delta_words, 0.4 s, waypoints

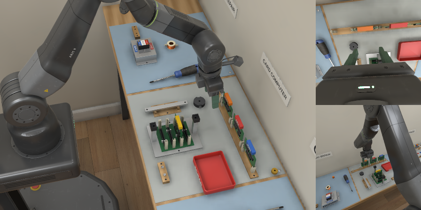R 179 996 855, 14 99 4, 24 0 -97, 64. Base. Camera 1121, 0 77 63, 100 0 0

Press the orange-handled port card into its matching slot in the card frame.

R right 15 away 10 tipaway 0 B500500500
